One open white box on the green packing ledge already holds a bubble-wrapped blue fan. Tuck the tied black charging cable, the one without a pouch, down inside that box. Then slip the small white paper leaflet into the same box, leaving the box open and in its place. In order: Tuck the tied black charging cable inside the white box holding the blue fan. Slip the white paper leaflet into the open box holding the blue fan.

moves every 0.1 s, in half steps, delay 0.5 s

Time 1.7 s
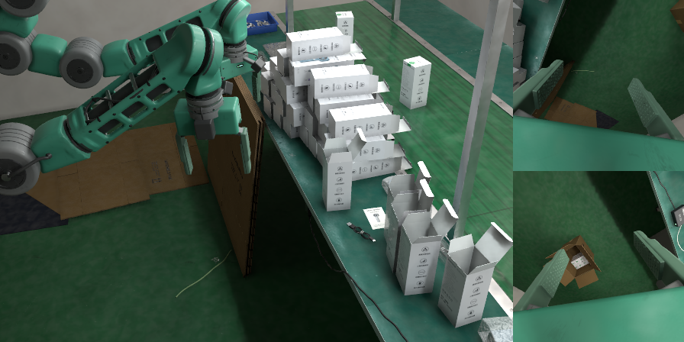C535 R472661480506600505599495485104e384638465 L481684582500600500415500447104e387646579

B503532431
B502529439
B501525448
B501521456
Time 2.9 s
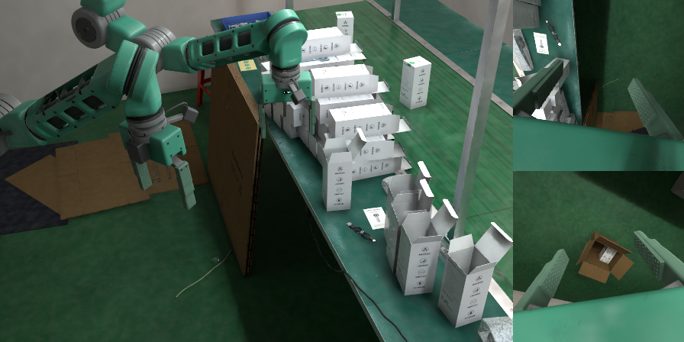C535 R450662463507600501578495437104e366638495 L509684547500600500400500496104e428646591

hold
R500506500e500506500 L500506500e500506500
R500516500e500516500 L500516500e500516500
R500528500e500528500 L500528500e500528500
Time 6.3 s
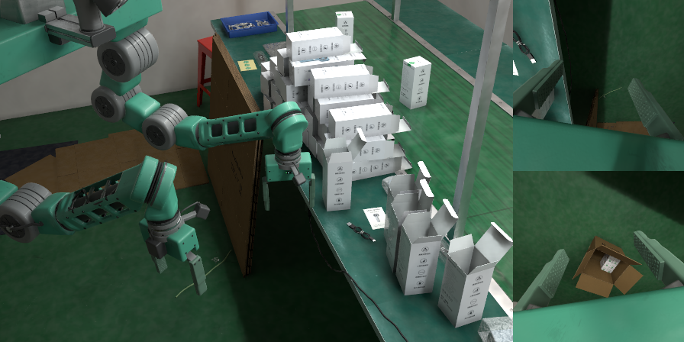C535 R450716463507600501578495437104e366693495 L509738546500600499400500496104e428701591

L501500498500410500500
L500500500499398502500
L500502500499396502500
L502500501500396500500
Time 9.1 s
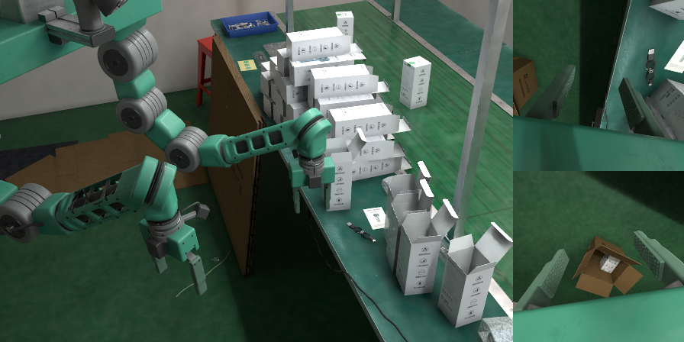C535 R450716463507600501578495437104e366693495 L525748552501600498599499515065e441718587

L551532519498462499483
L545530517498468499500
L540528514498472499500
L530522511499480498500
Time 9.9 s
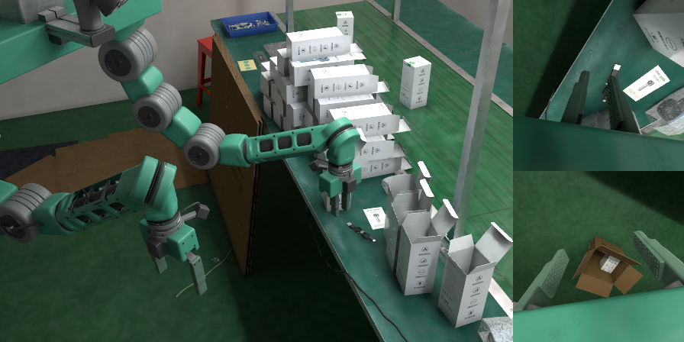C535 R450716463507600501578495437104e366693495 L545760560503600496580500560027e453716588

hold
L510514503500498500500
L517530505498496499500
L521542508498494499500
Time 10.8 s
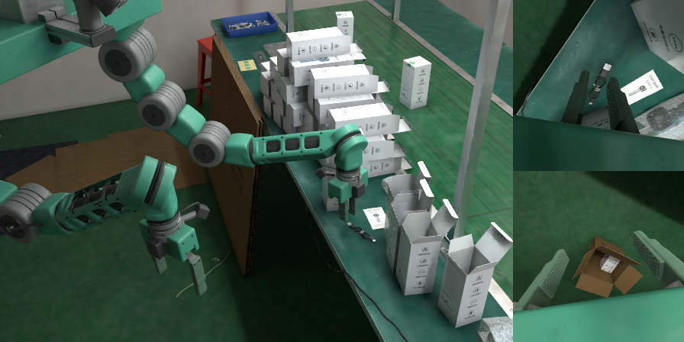C535 R450716463507600501578495437104e366693495 L550767562504600496573500568027e457714588

L500516500
L502508501
hold
hold
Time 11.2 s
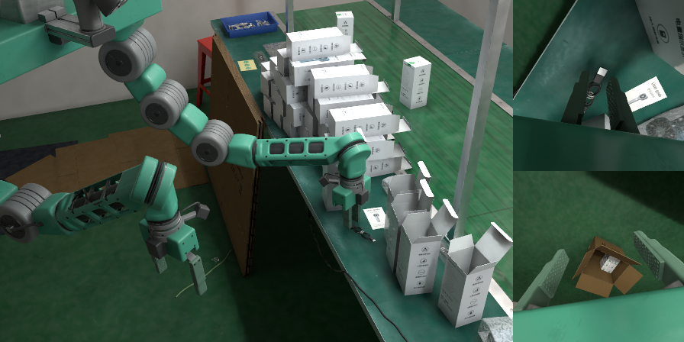C535 R450716463507600501578495437104e366693495 L553773563504600496571500571027e459714588

hold
L500500500500500500483
hold
hold
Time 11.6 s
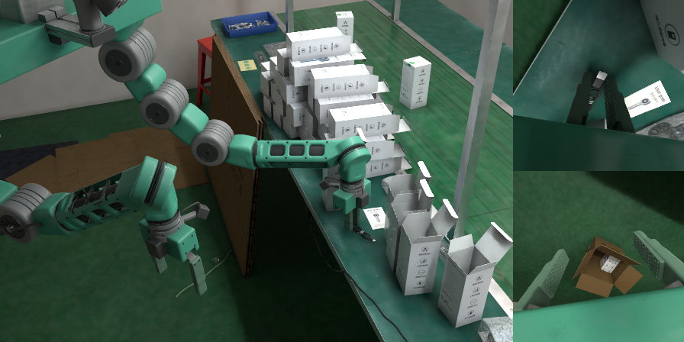C535 R450716463507600501578495437104e366693495 L553776563504600496571500570017e459714588

hold
hold
hold
L493478502507506498500
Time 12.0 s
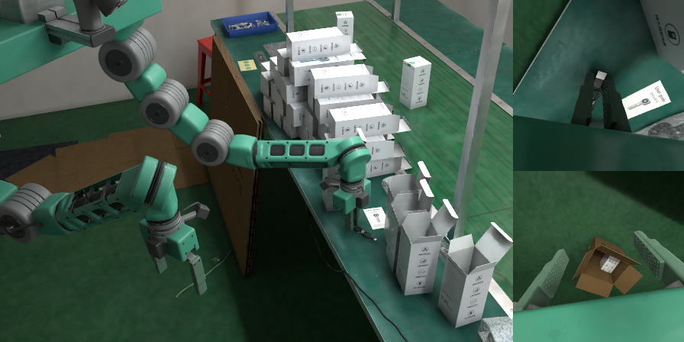C535 R450716463507600501578495437104e366693495 L553776563504600496571500570014e459714588

L489456503512514493500
L481444507519522491500
L476450512525526493500
L474454517528526491500
L476456518528526489500
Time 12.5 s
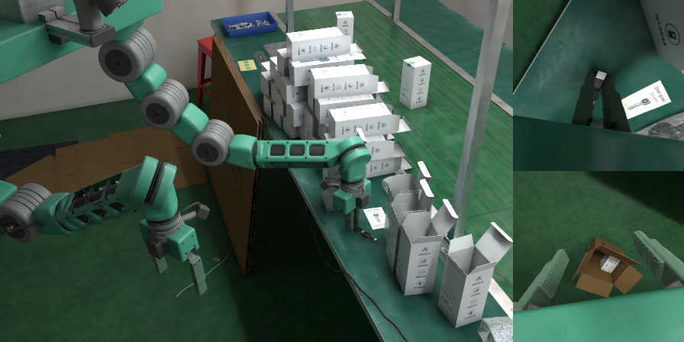C535 R450716463507600501578495437104e366693495 L553776563504600496571500570013e459714588

L475458520528528489500
L474460519528528489500
L475460520528528489500
L475458520528526489500
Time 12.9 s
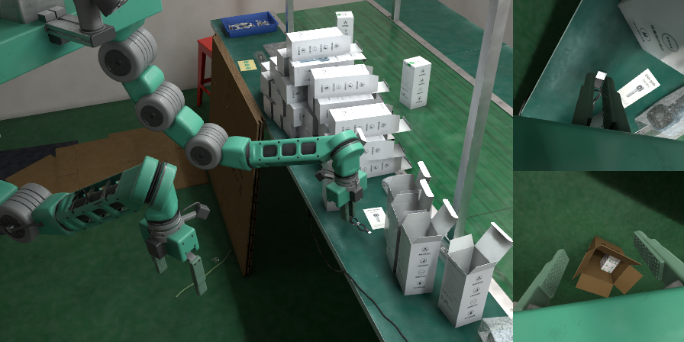C535 R450716463507600501578495437104e366693495 L550767564509599507579489560013e454716587

L476458518528526491500
L476458518528526491500
L476458518528528489500
L478458519528528489500
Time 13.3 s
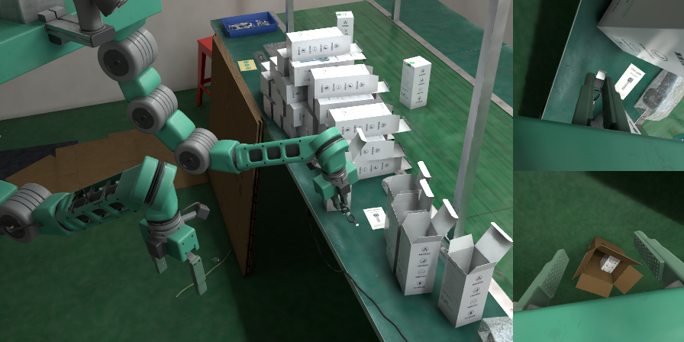C535 R450716463507600501578495437104e366693495 L545759568519596522587473541013e447719587

L477456516528528489500
L477458516528526489500
L477456514526526489500
L477458516526526489500
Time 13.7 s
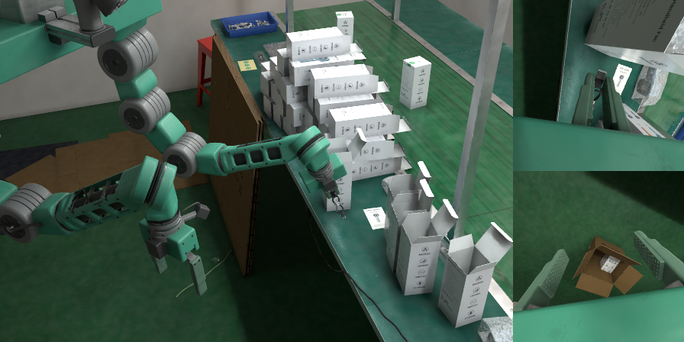C535 R450716463507600501578495437104e366693495 L540750571531589534590461518013e438722588

L477456514528528489500
L477456514528526489500
L478454512528526489500
L480454513526526489500
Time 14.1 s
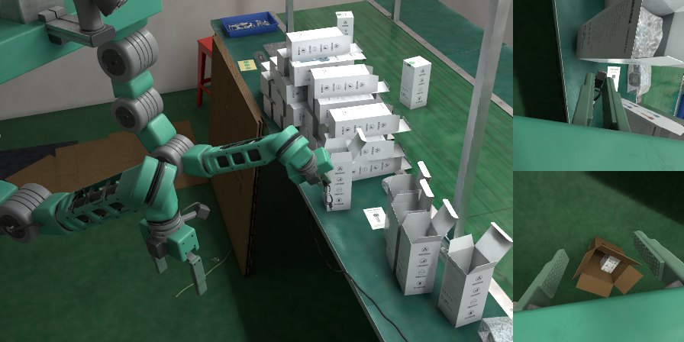C535 R450716463507600501578495437104e366693495 L535742575545579543588453493013e429725590

L482456513526528489500
L485456515526528489500
L492460514528526489500
L501460513528526489500
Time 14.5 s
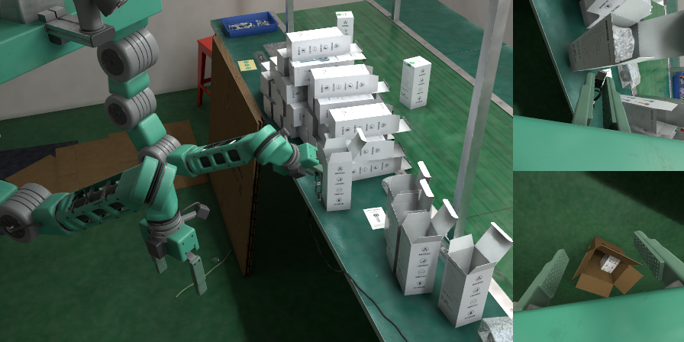C535 R450716463507600501578495437104e366693495 L531733578558567547581451469013e420727595

L511460513528528489500
L518462516526528489500
L526464518526528489500
L530464519526528489500
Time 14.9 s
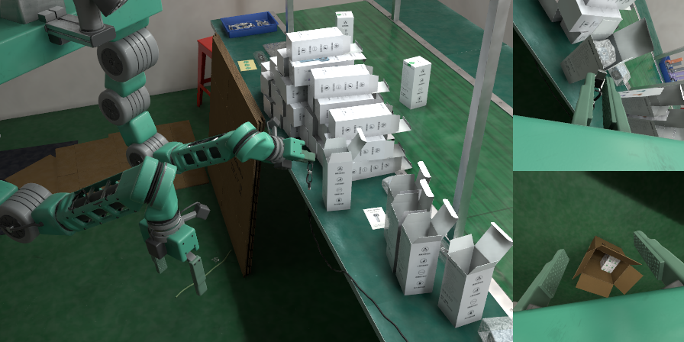C535 R450716463507600501578495437104e366693495 L527724580572553545569453446013e410728601

L536464519526528489500
L536466519526528489500
L537466517527528487500
L537468517527528487500
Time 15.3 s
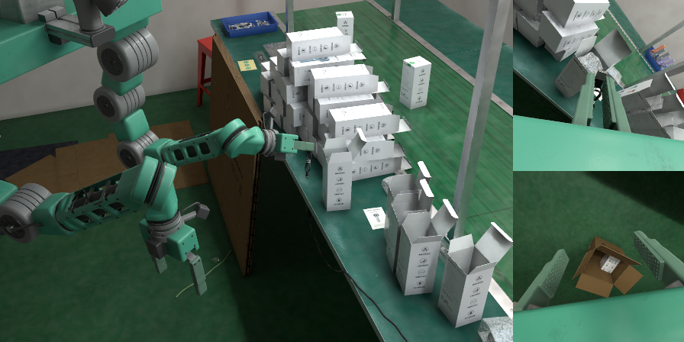C535 R450716463507600501578495437104e366693495 L529717583583540540555460426013e403728605

L537472515526526489500
L535478514526526489500
L529494508522522490500
L519510506517518492500
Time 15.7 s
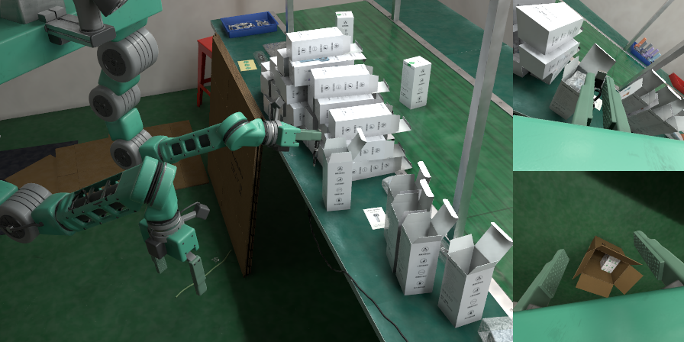C535 R450716463507600501578495437104e366693495 L535710587592528529537472411013e398727606

L508512500509510496500
hold
hold
L500500500500500500500
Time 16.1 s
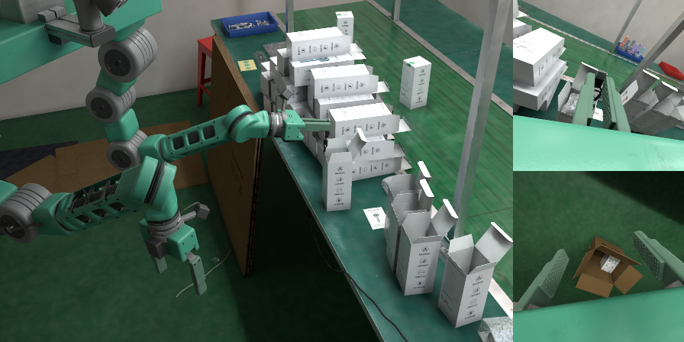C535 R450716463507600501578495437104e366693495 L542704590597516516518486403013e396727605

hold
hold
L500512500502500501500
L500522500
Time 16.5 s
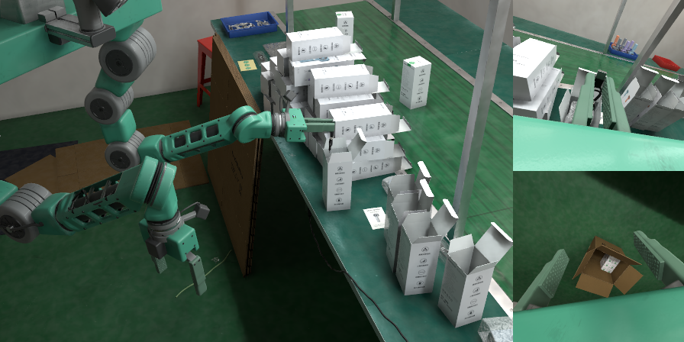C535 R450716463507600501578495437104e366693495 L545706590599512509509494401013e394727604

L500528500
L498526499
L498524499501502498500
L496528499501502496500
L496534499501500496500
L496542499501500496500
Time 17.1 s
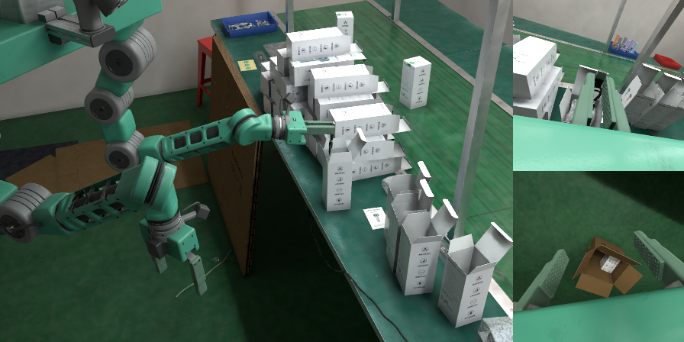C535 R450716463507600501578495437104e366693495 L545708590599512509509495401013e394727604

L496548499500500494500
L496550501500500494500
L494546500500500494500
L496540499501500496510
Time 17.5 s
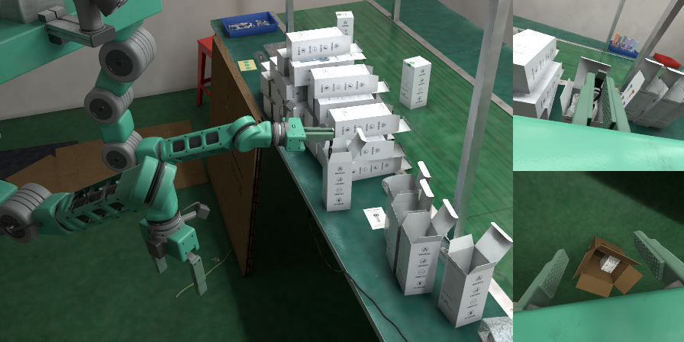C535 R450716463507600501578495437104e366693495 L544714590599510508509495400013e392727605

L499526498
hold
L500500500
hold
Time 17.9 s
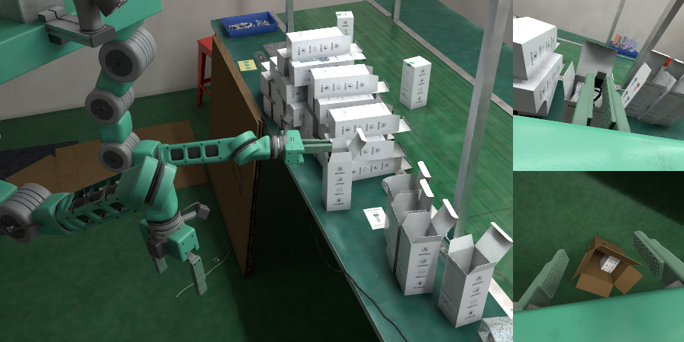C535 R450716463507600501578495437104e366693495 L544723590599507508509495401013e389727605

hold
hold
hold
L498490501500500508500
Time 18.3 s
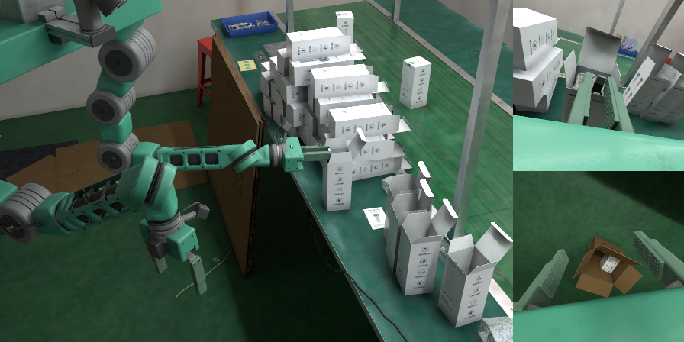C535 R450716463507600501578495437104e366693495 L543727590600505508509495400022e388728606

L495482503498500520500
L493472502497500530500
L492472500498500537497
L492478498499502539497
L494486498499502539494
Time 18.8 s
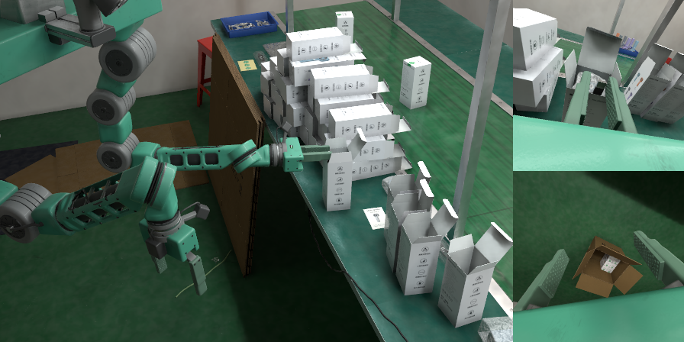C535 R450716463507600501578495437104e366693495 L543727590599506508509495400023e388728606

L498498499499502539500
L501504498499502539491
L502510499498502541500
L502510499497500541496
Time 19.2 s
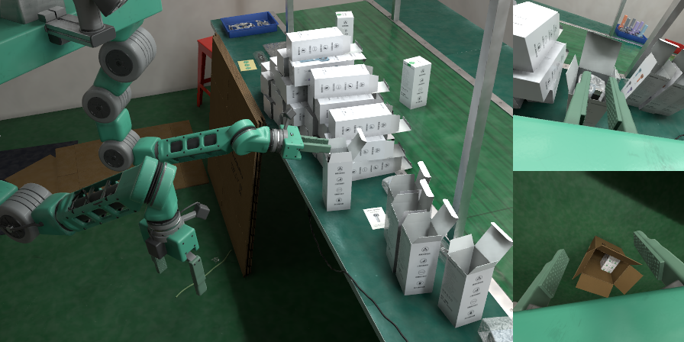C535 R450716463507600501578495437104e366693495 L542722590596526508510495401023e390726605

L500510500497500539500
L498510499499500539497
L498510499499500539500
L498508499497500541500
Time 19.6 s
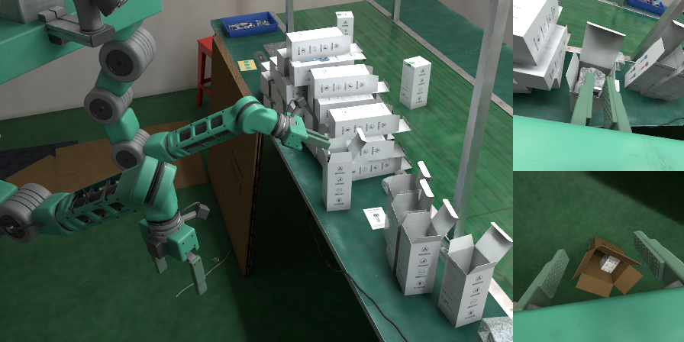C535 R450716463507600501578495437104e366693495 L541722590586550506509497400014e399726603

L498508499497502541500
L496508499497502541494
L496510499499500539500
L497514497499500539500
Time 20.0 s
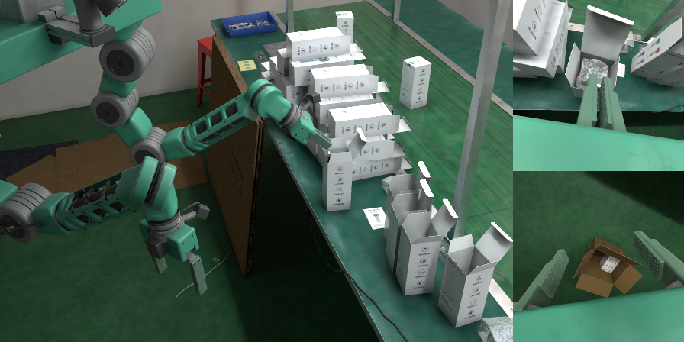C535 R450716463507600501578495437104e366693495 L541724590570571506509499400006e413724600

L499524496497500539500
L500530494496500536500
L501532496497500530500
L501528496498500522500
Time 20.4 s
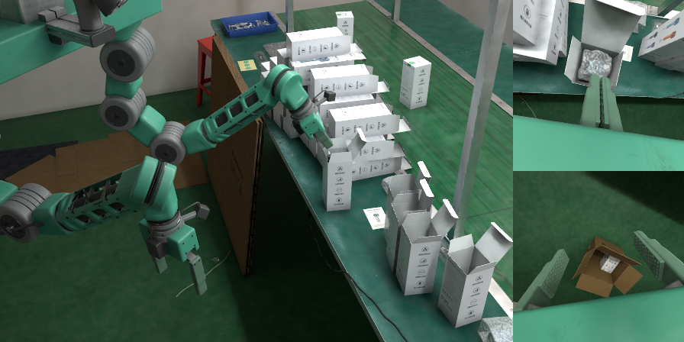C535 R450716463507600501578495437104e366693495 L541725590549587504509499400000e428719598

L501526498498500514500
L501524498500500508500
L500524500
L500520500499500502500
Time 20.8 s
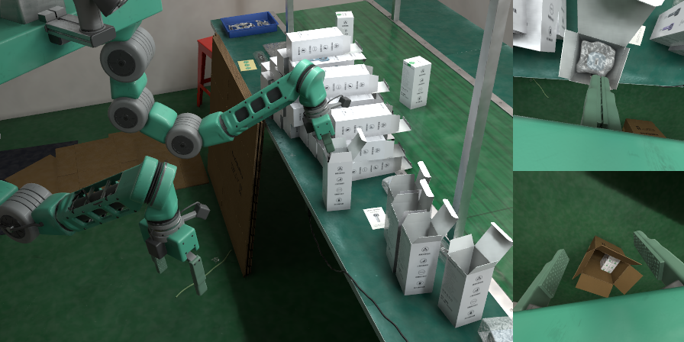C535 R450716463507600501578495437104e366693495 L541730589526597502509500400000e440712597

L500514500499500502500
hold
hold
hold
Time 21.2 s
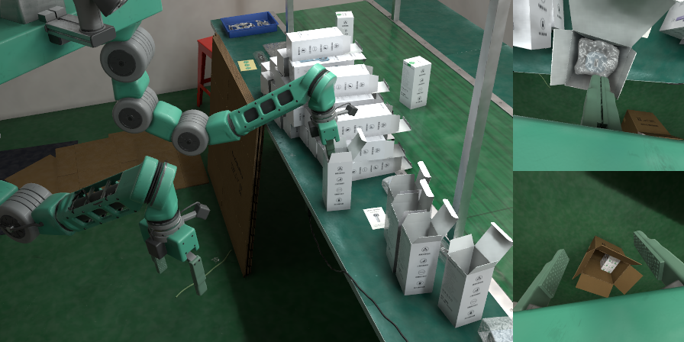C535 R450716463507600501578495437104e366693495 L541735588517599502509500400000e444710597

L501478502
L503454503
L502428501501500496500
L501422488500498492500
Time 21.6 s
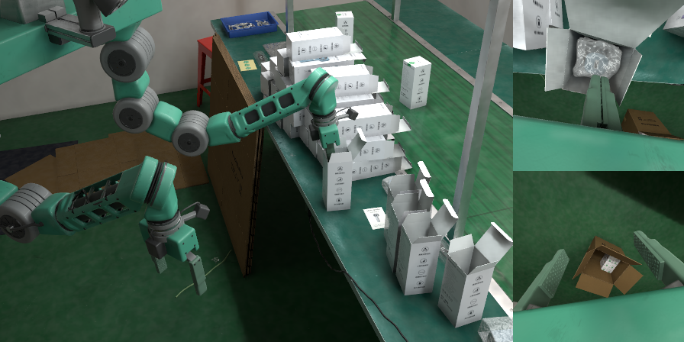C535 R450716463507600501578495437104e366693495 L541737588516599501509500400000e444711597

L504444451501498488500
L512480414503496484500
R501500498 L524522395503496484500
L537546400503496482510
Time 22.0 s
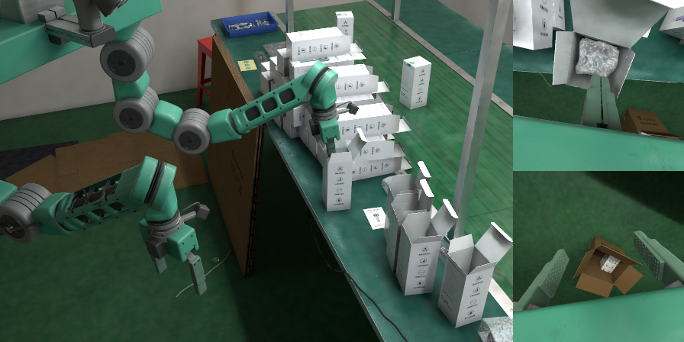C535 R450716463507600501578495437104e366693495 L542732589516599502509500400000e445709597

L548572428501496482507
L555588453502496480509
L562600478502496480500
L566602496502496480510
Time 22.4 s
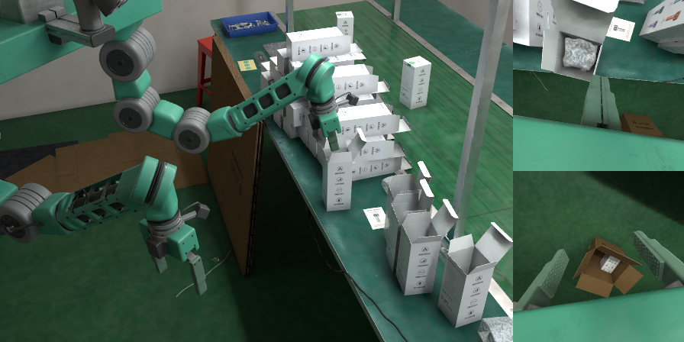C535 R450716463507600501578495437104e366693495 L543723578525597503511501401000e446707594

L568602511502496480500
L566600517502496480508
L559594519501496482500
L551582517500498485500
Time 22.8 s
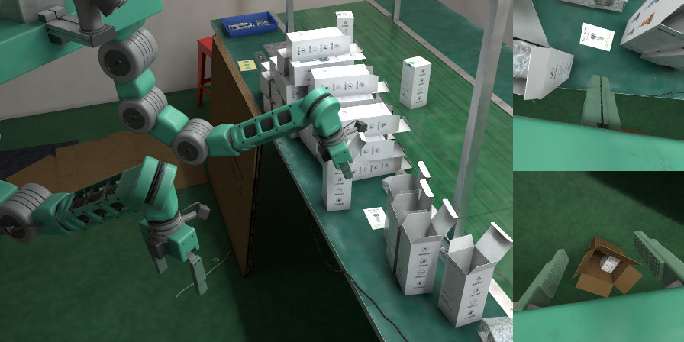C535 R450716463507600501578495437104e366693495 L552737565536593506514501401002e446712589

L542566514501498490500
L532556511502498492500
L524546509
L519542507
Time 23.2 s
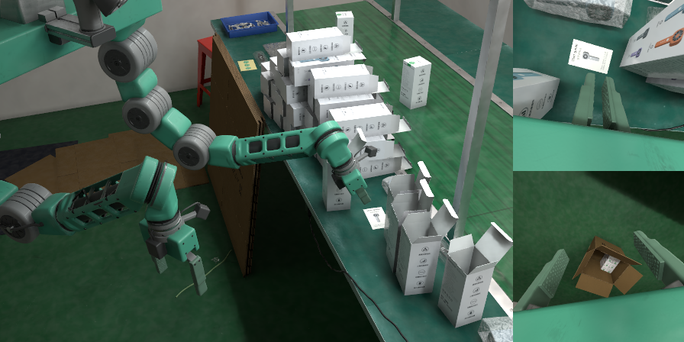C535 R450716463507600501578495437104e366693495 L565757566547588508516501401013e447717589

L513528506
hold
hold
hold
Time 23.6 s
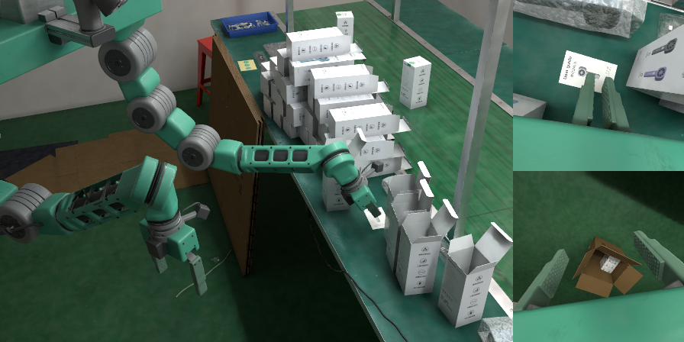C535 R450716463507600501578495437104e366693495 L573769568552585510518500402013e449717589

hold
L500504500
L500508500
L498510501
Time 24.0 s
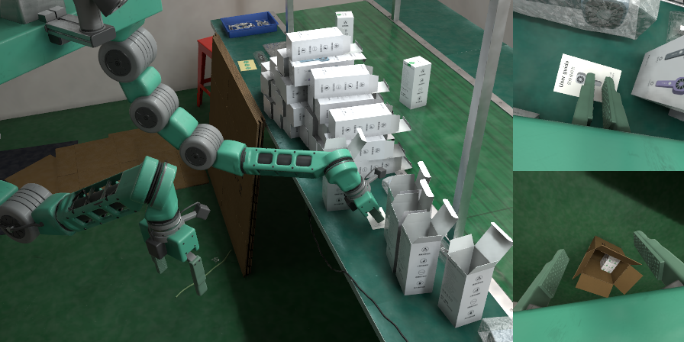C535 R450716463507600501578495437104e366693495 L575774569552585510518500402013e451717589

L500508500
L500510500
L500500500
hold
hold
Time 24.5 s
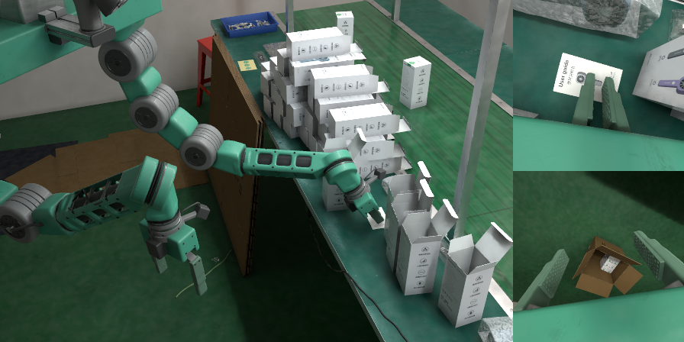C535 R450716463507600501578495437104e366693495 L575775569552585510518500402013e451717589

hold
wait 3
L496502501500494500500
L488502499498484499500
L482502499498474499500
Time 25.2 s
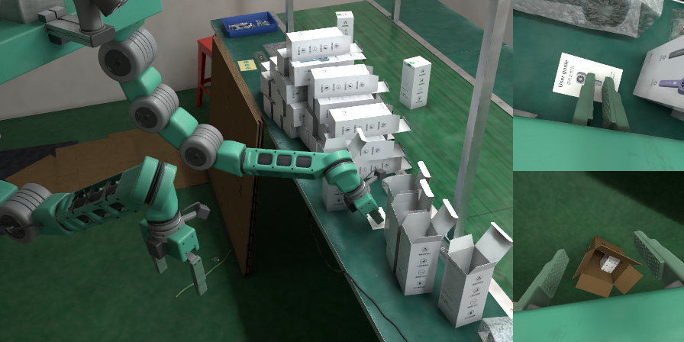C535 R450716463507600501578495437104e366693495 L575775569552585510518500402013e451717589

L476504497499466502500
L474504497499462502500
L472504496499458502500
L470504496500458500500
L470506497502460501500
L470506497502460501500
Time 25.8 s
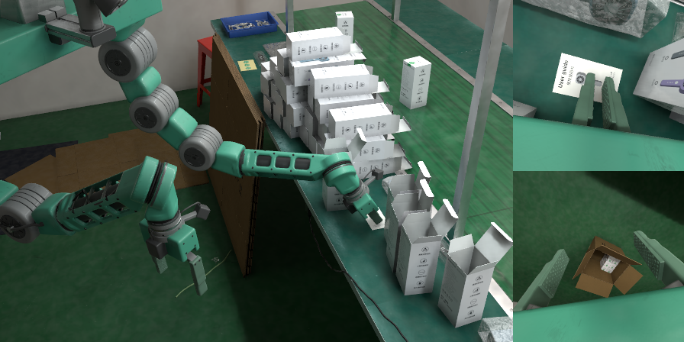C535 R450716463507600501578495437104e366693495 L573775569552585514527499404013e450717588

L470504497499460502500
L468506497499460502500
L465504498499460502500
L465504498499458502500
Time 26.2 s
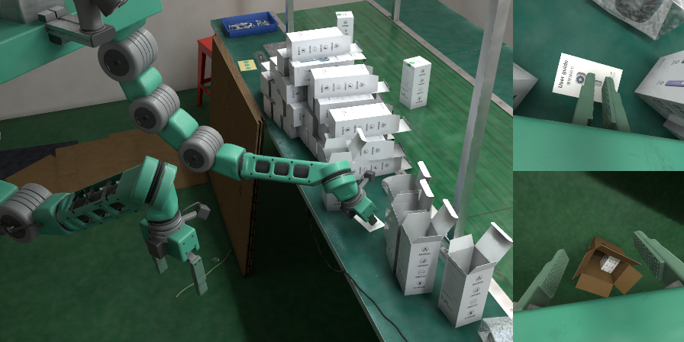C535 R450716463507600501578495437104e366693495 L568775568546585527552499414013e451716585

L465504498499458502500
L468504497499458502500
L468504497499460502500
L466504496499460502500
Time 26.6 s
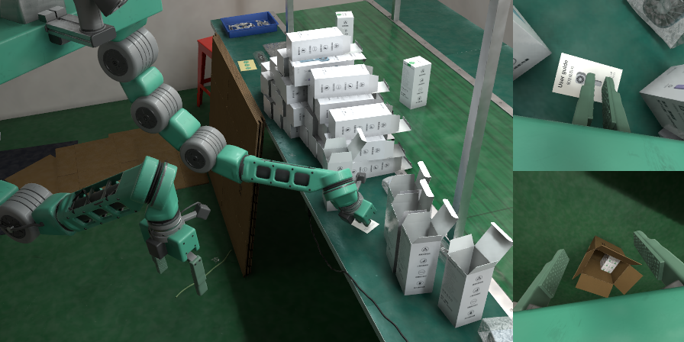C535 R450716463507600501578495437104e366693495 L563775568537585538572499431013e453714582

L465504498499460502500
L465504498499460502500
L465504498499460502500
L464504496500460500500
